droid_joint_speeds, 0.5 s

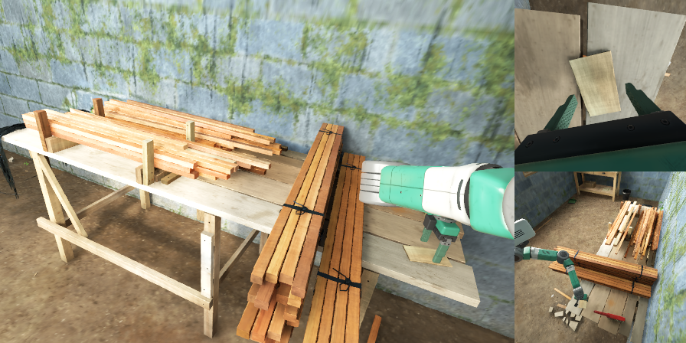R joints -39 65 98 81 -67 -79 -151, 534 -39 39, 0 0 -100, -96 -27 0, 88. Torso joints 170. Base. Camera -374 239 636, 84 31 -45, 38 -92 8

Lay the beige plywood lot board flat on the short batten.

[0.01, -0.02, 0.00, -0.05, 0.01, 0.02, 0.03, 0.04, 0.000, 0.000, 0.000, 0.000]
